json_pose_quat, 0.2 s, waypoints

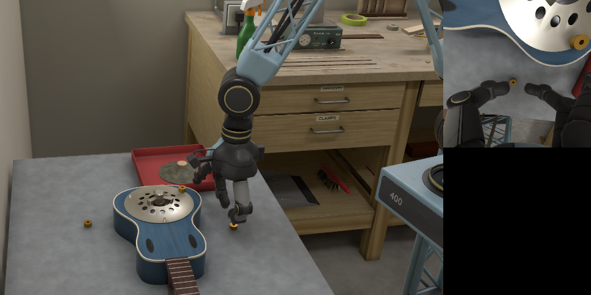R 458 -242 42, 1 0 -100, -10 -100 0, 27, tips 0 -26 158, 30 124 157, 0 24 160, -30 125 157. Camera 1017 730 780, -42 -78 -46, -89 45 7
{"arm": {"position": [0.458, -0.242, 0.042], "rotation": [0.002, -0.999, 0.050, -0.004], "gripper": 0.027, "thumb": [0.000, -0.026, 0.158], "index": [0.030, 0.124, 0.157], "middle": [0.000, 0.024, 0.160], "ring": [-0.030, 0.125, 0.157]}}

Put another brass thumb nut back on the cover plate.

{"arm": {"position": [0.450, -0.235, 0.025], "rotation": [0.002, -0.999, 0.046, -0.004], "middle": [0.000, 0.023, 0.160]}}
